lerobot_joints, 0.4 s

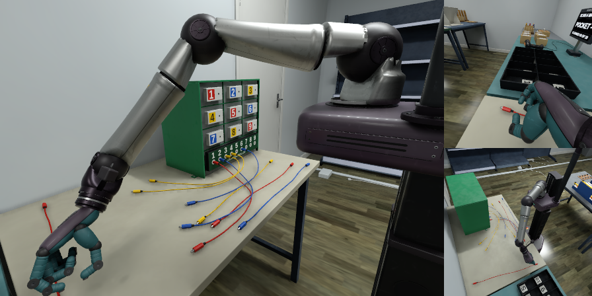R joints -35 83 15 58 -126 -41 104, 384 530 74, -51 11 -85, 17 98 3, 11, tips 18 29 107, 17 66 108, 6 44 74, -10 40 66, -21 39 59. Torso joints 866. Base. Camera -9 576 418, 61 -73 -31, -77 -63 -3
{"j1.pos": -35.3, "j2.pos": 83.1, "j3.pos": 14.8, "j4.pos": 57.6, "j5.pos": -126.1, "j6.pos": -41.5, "j7.pos": 103.5, "grip.pos": 12, "thumb_x.pos": 17.5, "thumb_y.pos": 28.6, "thumb_z.pos": 106.7, "index_x.pos": 17.3, "index_y.pos": 66.1, "index_z.pos": 107.9, "middle_x.pos": 6.4, "middle_y.pos": 43.6, "middle_z.pos": 74.1, "ring_x.pos": -9.8, "ring_y.pos": 39.8, "ring_z.pos": 66.1, "little_x.pos": -21.4, "little_y.pos": 38.5, "little_z.pos": 59.4, "t1.pos": 865.7, "forward.pos": 0.0, "left.pos": 0.0, "turn_left.pos": 0.0}

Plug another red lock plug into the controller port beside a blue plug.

{"j1.pos": -37.9, "j2.pos": 89.3, "j3.pos": 14.8, "j4.pos": 50.1, "j5.pos": -126.9, "j6.pos": -41.9, "j7.pos": 103.8, "grip.pos": 12, "thumb_x.pos": 17.6, "thumb_y.pos": 28.5, "thumb_z.pos": 106.7, "index_x.pos": 17.1, "index_y.pos": 65.8, "index_z.pos": 107.7, "middle_x.pos": 6.4, "middle_y.pos": 43.6, "middle_z.pos": 73.8, "ring_x.pos": -9.8, "ring_y.pos": 40.2, "ring_z.pos": 66.4, "little_x.pos": -20.9, "little_y.pos": 38.6, "little_z.pos": 58.9, "t1.pos": 864.5, "forward.pos": 0.0, "left.pos": 0.0, "turn_left.pos": 0.0}
